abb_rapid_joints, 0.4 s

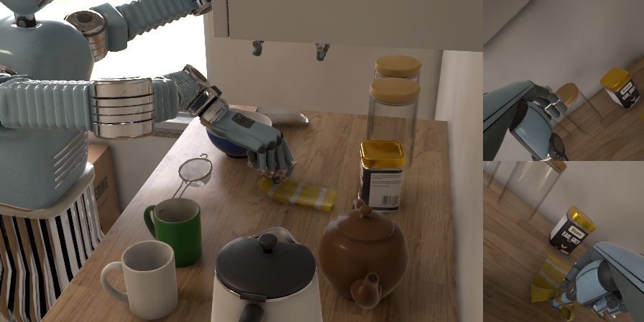R joints 102 42 -90 118 45 -89 111, 549 -7 36, 3 0 -100, 99 -13 3, 0, tips 19 81 126, 18 97 127, 7 72 73, -10 65 58, -22 62 51. L joints 83 71 -34 119 67 -95 59, 551 156 243, 0 1 -100, -100 0 0, 108, tips 16 -23 126, 25 -155 127, 6 -155 127, -11 -156 122, -28 -156 103. Torso joints 337. Camera 787 -1080 681, -24 84 -48, 97 25 -3
T_ROB_R: MoveAbsJ [101.9,41.7,-90.1,118.0,44.8,-89.0,111.3], vmax, fine, tool0;
T_ROB_R: g_MoveTo 0.0;
T_ROB_R: Set_thumb [18.7,80.9,125.8];
T_ROB_R: Set_index [17.8,97.4,126.7];
T_ROB_R: Set_middle [6.6,71.7,72.7];
T_ROB_R: Set_ring [-10.0,64.6,57.7];
T_ROB_R: Set_little [-22.0,62.4,50.5];
T_ROB_L: MoveAbsJ [82.8,71.5,-34.4,118.5,67.1,-95.0,59.4], vmax, fine, tool0;
T_ROB_L: g_MoveTo 108.0;
T_ROB_L: Set_thumb [16.2,-22.9,126.4];
T_ROB_L: Set_index [24.9,-155.2,127.3];
T_ROB_L: Set_middle [6.5,-155.1,127.3];
T_ROB_L: Set_ring [-11.3,-155.9,122.4];
T_ROB_L: Set_little [-27.9,-155.7,103.1];
Set_torso [337.3];

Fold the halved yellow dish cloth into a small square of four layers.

T_ROB_R: MoveAbsJ [103.9,43.3,-88.9,110.1,47.7,-83.3,103.6], vmax, fine, tool0;
T_ROB_R: Set_thumb [16.8,88.4,122.9];
T_ROB_R: Set_index [18.9,89.2,124.5];
T_ROB_R: Set_middle [6.8,70.5,69.0];
T_ROB_R: Set_ring [-10.3,64.8,57.8];
T_ROB_R: Set_little [-20.8,61.9,51.1];
T_ROB_L: MoveAbsJ [82.8,71.5,-34.3,118.5,67.2,-95.0,59.4], vmax, fine, tool0;
